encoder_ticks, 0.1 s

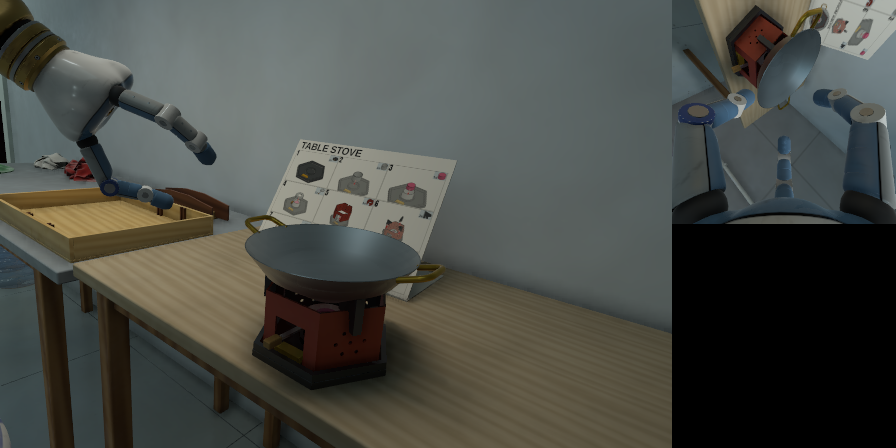R joints -56 7 -20 134 111 -57 -48, 446 35 250, 56 -60 -58, 40 -41 82, 74, tips 0 -45 147, 39 23 146, -39 23 146. Torso joints 535. Base. Camera 86 -274 312, 92 32 -24, 35 -93 10
1406,2132,1816,3576,3314,1394,1505,74,0,-45,147,39,23,146,-39,23,146,535,0,0,2048

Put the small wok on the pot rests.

1398,2109,1826,3562,3338,1359,1476,75,0,-45,147,39,23,146,-39,23,146,534,0,0,2048
